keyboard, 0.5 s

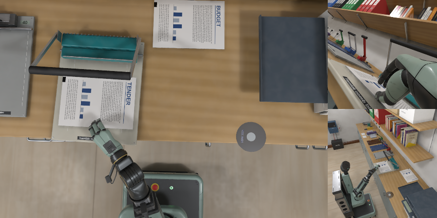R -269 1083 50, -43 69 58, -41 -72 55, 17, tips 14 31 124, 21 62 125, 4 63 125, -13 63 122. Camera 1130, -1 99 12, 100 1 0

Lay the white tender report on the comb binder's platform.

> a2 r22 s15 x1 thumb 1 -1 0
